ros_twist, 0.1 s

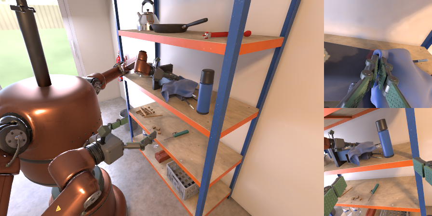R 487 -73 1097, 45 89 -7, 89 -45 -2, 138. L 568 506 1098, 81 47 -36, 50 -86 0, 4. Camera 658 -537 1455, -16 85 -49, 98 18 -1

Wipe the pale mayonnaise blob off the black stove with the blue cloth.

right_twist: {linear: {x: 0.000, y: 0.000, z: 0.000}, angular: {x: 0.00, y: 0.00, z: 0.00}}
right_gripper: {position: 0.138}
left_twist: {linear: {x: 0.024, y: -0.069, z: 0.068}, angular: {x: 0.00, y: 0.00, z: 0.00}}
left_gripper: {position: 0.000}
